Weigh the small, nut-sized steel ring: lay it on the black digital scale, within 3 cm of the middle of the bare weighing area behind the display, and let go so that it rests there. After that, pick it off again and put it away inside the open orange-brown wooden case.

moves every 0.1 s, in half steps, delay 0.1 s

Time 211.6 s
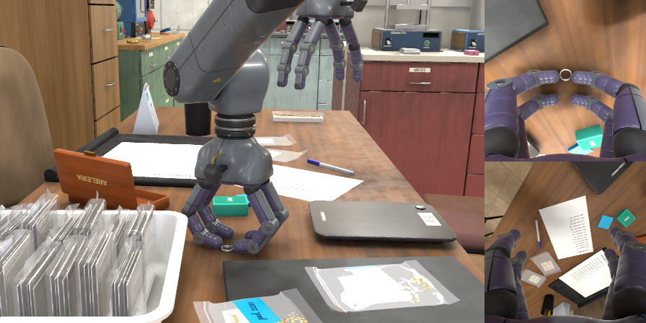C515 R543535537500600500426500433151t522413676i522587676m478587676r478413676e650484551 L501592459500600500408500539017t522518655i522482655m478481655r478519655e541469379

Lt500497501i500504501m500504501r500496501
Lt500502500i500499500m500505500r500495500
L501504498m500505500r500495500
Lm500505500r500495500
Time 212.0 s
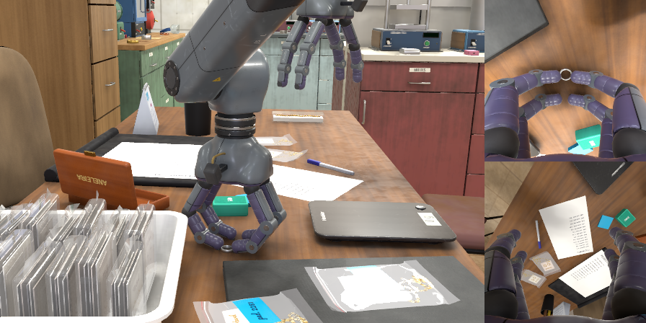C515 R543535537500600500426500433151t522413676i522587676m478587676r478413676e650484551 L501592459500600500408500539015t522518656i522484656m478487656r478513656e541469379

Lm500505500r500495500
L501502498m500505500r500495500
Lt500499500m500500501r500500501
Lt500496500i500504499m500502499r500498499
Lt500495499i500505498m500504498r500496498
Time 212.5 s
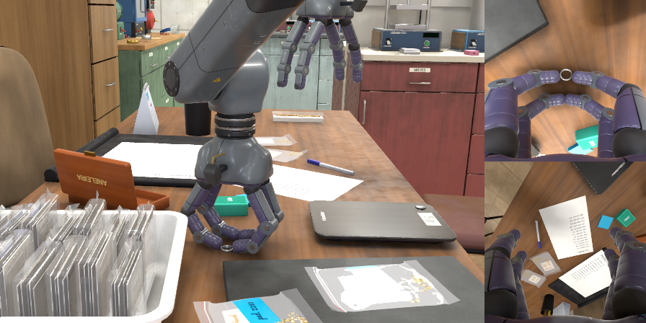C515 R543535537500600500426500433151t522413676i522587676m478587676r478413676e650484551 L501592459500600500408500539017t522519655i522483655m478492656r478508656e541469379

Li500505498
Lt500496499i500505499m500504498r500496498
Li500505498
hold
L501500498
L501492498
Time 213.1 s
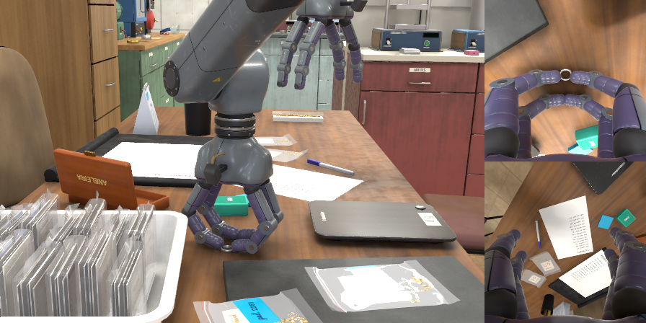C515 R543535537500600500426500433151t522413676i522587676m478587676r478413676e650484551 L501592459500600500408500539013t522516656i522484655m478492655r478508655e541469379

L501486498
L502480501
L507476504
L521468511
